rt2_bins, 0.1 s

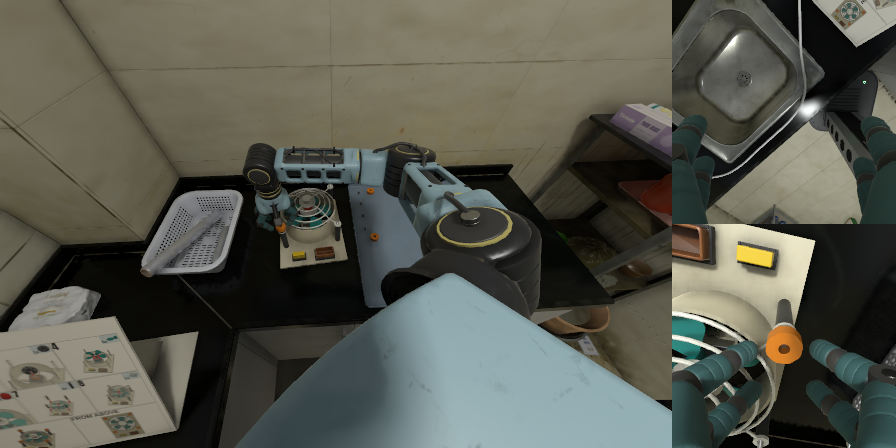R 515 -262 122, 13 -7 -99, 47 88 0, 38, tips 18 -27 131, 19 27 131, -19 26 131, -19 -26 131. L 231 392 369, 0 0 -100, 0 -100 0, 112, tips 19 66 131, 19 -66 131, -19 -66 131, -19 66 131. Base. Head -48 51. Camera 103 -56 638, 42 -46 -78, -74 -67 0

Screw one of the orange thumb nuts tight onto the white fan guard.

0 128 131 128 128 128 168 169 128 128 128 128 128 128 128 128 128 128 128 128 128 128 128 128 128 128 0 128 128 128 128 128 128 128 128 128 128 128 128 128 128 128 128 128
